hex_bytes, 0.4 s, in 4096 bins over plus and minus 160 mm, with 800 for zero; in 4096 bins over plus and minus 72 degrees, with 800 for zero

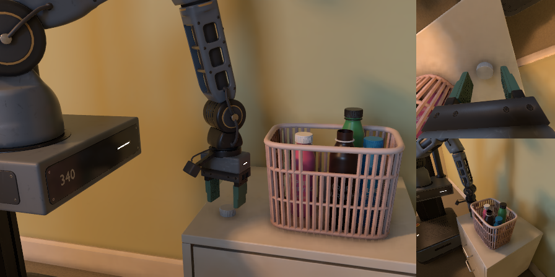R 26 368 840, 0 100 0, -84 0 55, 56. Camera 408, -1 27 96, 100 4 0

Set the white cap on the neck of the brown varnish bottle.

7FF7F58FB800800800677
